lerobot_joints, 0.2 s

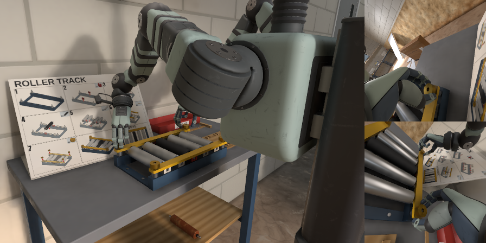R joints 135 20 3 114 -19 -6 -67, 473 -157 73, -1 0 -100, 54 84 0, 36, tips 13 15 104, 20 64 105, 5 64 105, -9 34 55. L joints 118 -20 9 72 40 -78 128, 477 144 74, -1 1 -100, 81 -58 -2, 19, tips 13 -24 104, 20 -55 105, 4 -54 104, -8 -34 50. Torso joints 712. Base. Camera -173 524 375, 67 -68 -29, -71 -71 2
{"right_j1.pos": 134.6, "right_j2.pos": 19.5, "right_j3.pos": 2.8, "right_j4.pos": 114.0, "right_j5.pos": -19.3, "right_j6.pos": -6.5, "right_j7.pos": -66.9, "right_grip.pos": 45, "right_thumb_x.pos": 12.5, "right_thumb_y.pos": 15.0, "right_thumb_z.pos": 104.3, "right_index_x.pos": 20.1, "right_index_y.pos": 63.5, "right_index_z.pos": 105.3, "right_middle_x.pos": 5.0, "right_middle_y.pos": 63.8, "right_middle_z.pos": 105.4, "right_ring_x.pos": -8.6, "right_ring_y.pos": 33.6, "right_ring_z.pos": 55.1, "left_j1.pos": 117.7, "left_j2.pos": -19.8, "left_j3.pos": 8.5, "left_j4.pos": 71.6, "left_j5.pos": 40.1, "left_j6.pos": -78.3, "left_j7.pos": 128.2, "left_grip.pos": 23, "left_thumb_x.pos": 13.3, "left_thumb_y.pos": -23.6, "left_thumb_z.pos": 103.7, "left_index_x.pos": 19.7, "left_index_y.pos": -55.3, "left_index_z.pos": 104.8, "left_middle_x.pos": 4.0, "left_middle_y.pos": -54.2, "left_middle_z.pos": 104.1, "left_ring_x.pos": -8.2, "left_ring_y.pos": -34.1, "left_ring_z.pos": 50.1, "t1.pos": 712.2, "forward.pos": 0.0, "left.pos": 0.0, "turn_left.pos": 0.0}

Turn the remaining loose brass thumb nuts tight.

{"right_j1.pos": 134.6, "right_j2.pos": 19.6, "right_j3.pos": 2.8, "right_j4.pos": 114.1, "right_j5.pos": -19.3, "right_j6.pos": -6.4, "right_j7.pos": -66.9, "right_grip.pos": 45, "right_thumb_x.pos": 11.9, "right_thumb_y.pos": 14.4, "right_thumb_z.pos": 104.5, "right_index_x.pos": 20.0, "right_index_y.pos": 64.5, "right_index_z.pos": 105.6, "right_middle_x.pos": 5.0, "right_middle_y.pos": 63.7, "right_middle_z.pos": 105.4, "right_ring_x.pos": -8.6, "right_ring_y.pos": 33.7, "right_ring_z.pos": 54.9, "left_j1.pos": 117.8, "left_j2.pos": -19.7, "left_j3.pos": 8.6, "left_j4.pos": 71.8, "left_j5.pos": 40.2, "left_j6.pos": -78.3, "left_j7.pos": 128.3, "left_grip.pos": 5, "left_thumb_x.pos": 13.8, "left_thumb_y.pos": -38.6, "left_thumb_z.pos": 98.7, "left_index_x.pos": 19.2, "left_index_y.pos": -47.8, "left_index_z.pos": 102.8, "left_middle_x.pos": 4.5, "left_middle_y.pos": -48.7, "left_middle_z.pos": 102.1, "left_ring_x.pos": -8.2, "left_ring_y.pos": -34.1, "left_ring_z.pos": 49.8, "t1.pos": 712.2, "forward.pos": 0.0, "left.pos": 0.0, "turn_left.pos": 0.0}
